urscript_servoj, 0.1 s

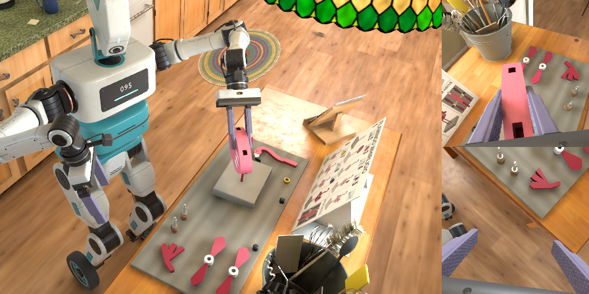R joints 106 68 -75 101 -74 103 -11, 444 -325 199, 17 20 -97, 76 -65 0, 128. L joints 121 34 -97 87 -79 59 19, 611 60 281, 56 -43 -71, -61 -79 -1, 36. Torso joints 347. Base. Camera 1179 -774 1148, -46 60 -66, 74 67 9
servoj([1.8559, 1.1798, -1.3134, 1.7571, -1.2848, 1.7993, -0.1998]) # right
rq_move(0) # right
servoj([2.1142, 0.5895, -1.6972, 1.5222, -1.3710, 1.0265, 0.3298]) # left
rq_move(184) # left
set_torso([0.347])
set_base([0.000, 0.000, 0.0000])

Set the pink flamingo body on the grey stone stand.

servoj([1.8563, 1.1794, -1.3137, 1.7580, -1.2859, 1.7998, -0.1988]) # right
servoj([2.0525, 0.6846, -1.5502, 1.3791, -1.1250, 1.1828, -0.1770]) # left
rq_move(255) # left
set_base([0.000, 0.000, 0.0004])
